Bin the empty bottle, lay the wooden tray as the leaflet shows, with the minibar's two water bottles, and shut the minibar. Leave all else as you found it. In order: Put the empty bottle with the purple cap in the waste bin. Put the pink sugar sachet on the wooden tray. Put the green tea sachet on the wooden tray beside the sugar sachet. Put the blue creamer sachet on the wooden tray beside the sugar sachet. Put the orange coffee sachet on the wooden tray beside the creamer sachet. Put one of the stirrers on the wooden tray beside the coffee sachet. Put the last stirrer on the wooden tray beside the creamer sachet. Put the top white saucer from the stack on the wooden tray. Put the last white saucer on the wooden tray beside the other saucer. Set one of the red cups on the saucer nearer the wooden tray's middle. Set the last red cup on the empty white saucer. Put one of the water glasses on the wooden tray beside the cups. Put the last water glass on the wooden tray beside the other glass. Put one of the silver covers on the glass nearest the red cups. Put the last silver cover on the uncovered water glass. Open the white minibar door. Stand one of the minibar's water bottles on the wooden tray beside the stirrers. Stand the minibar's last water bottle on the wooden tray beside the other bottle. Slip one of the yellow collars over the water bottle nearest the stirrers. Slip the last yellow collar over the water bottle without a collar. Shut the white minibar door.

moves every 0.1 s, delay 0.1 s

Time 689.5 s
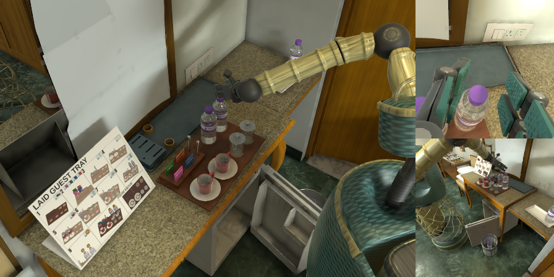C548 R518793583463559572589500545046e649712545

hold
hold
hold
B500500501
B500500508
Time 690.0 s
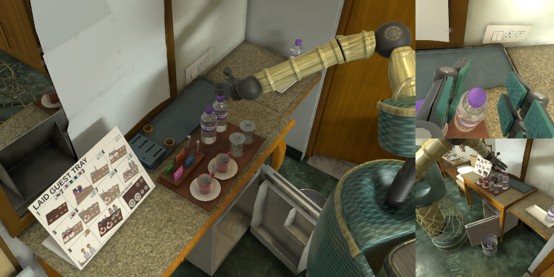C548 R518792583463559572589500545046e649711545

B500500522
R498500499 B500500538
B500500552
R498500498 B500500561
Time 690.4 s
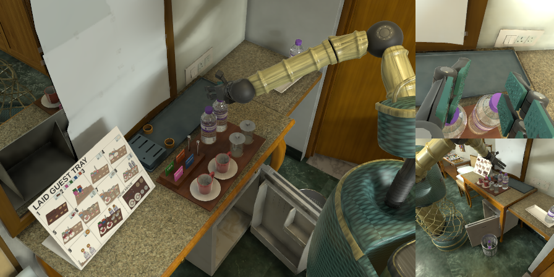C548 R506792576459559569586500551046e640711546

B500500567
R499500499 B500500569
B500500567
B500500561
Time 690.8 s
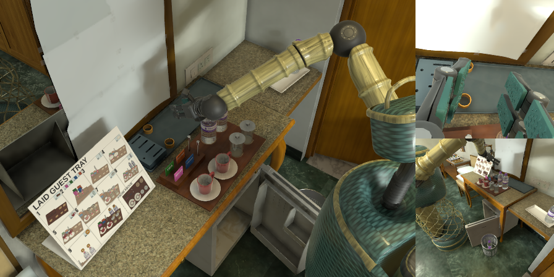C548 R473792548446559560574500567046e610711545

R501499500 B500500551
B500500539
R501499501 B500500523
R502500502
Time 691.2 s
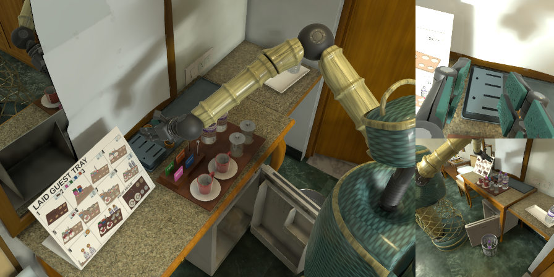C548 R451792522437559551563500578046e586711541

hold
R501499501
hold
hold
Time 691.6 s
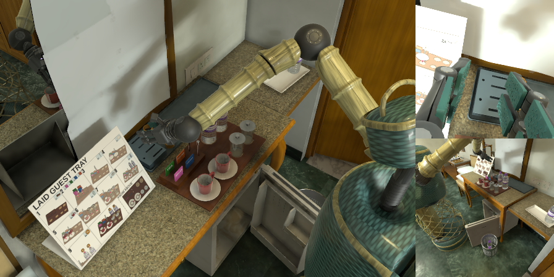C548 R450792520436559550562500579046e585711541

hold
R502505505497504500516
R503511510494509499500
R504515514492512499500
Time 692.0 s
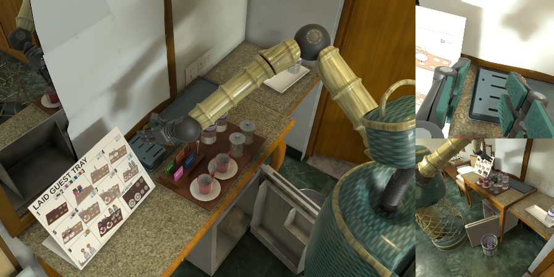C548 R450793521438560550564502577052e585711541

R504516516490514499500
R505516516490515499500
R505516515490515499500
R505516515490515499500
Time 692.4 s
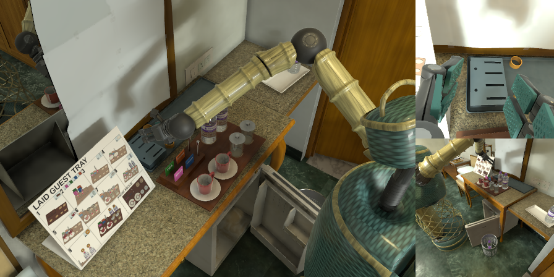C548 R452800528449568553578510562062e583716543

R505515515490515499500e498517507
R505515515490514499500
R504515515490514499500
R504515514490515499500
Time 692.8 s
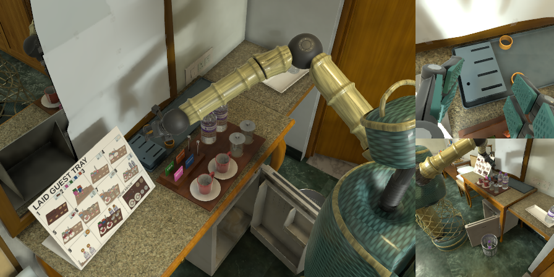C548 R454807535462577551590517541062e582723545

R504514513490515499500
R505515514490515499500
R504514514490515499500
R504514514490515499500
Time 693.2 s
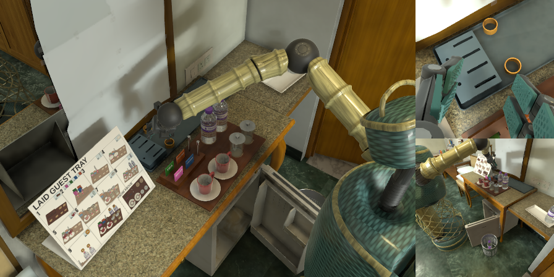C548 R456813541475585546597520516062e581730547

R504514513490514499500
R505515514490514499500
R504515514490515499500
R504515514490515499500
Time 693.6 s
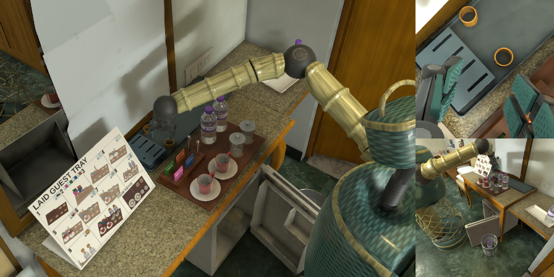C548 R458820547485592536598519491062e580737550

R504515514490514499500
R504514514490514500500
R504515514490515500500
R504516514490515499500
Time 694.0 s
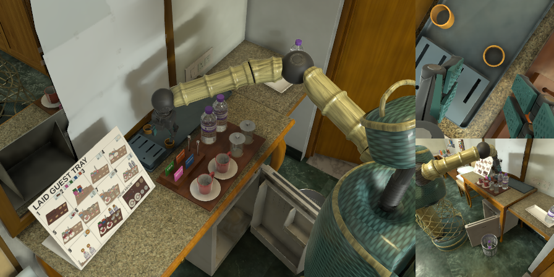C548 R459827554493597523593514466062e580745552

R504516515490514499500
R504516515490514499500
R505515515491514499500
R504513512493511499500
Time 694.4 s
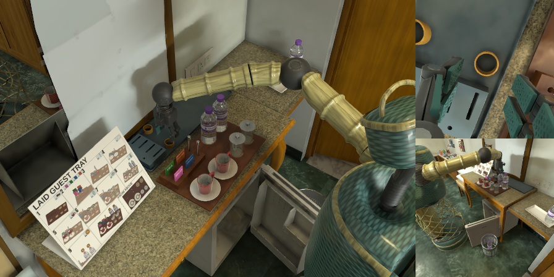C548 R461834561499600508583506444062e580754554

R502508509495508500500
R501504504497504500500
hold
hold
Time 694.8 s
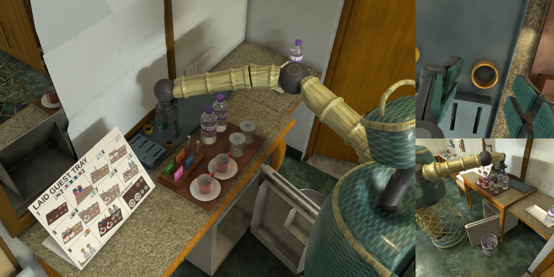C548 R463838565500600500575500434062e580759554

hold
hold
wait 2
R499499499
hold
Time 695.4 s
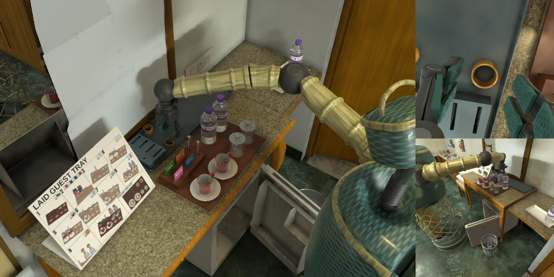C548 R462838565500600500575500434062e580759554

hold
hold
R503509503500500500490
R506518505
R505521504
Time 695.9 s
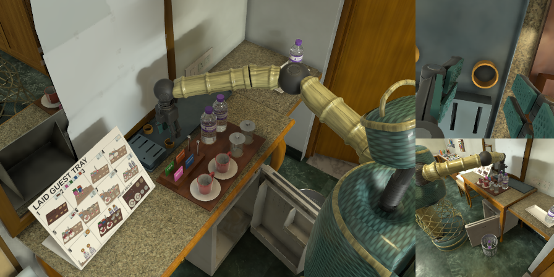C548 R463839565500600500575500434062e580759554

R503518501
R501515499
R500512500
R500508500
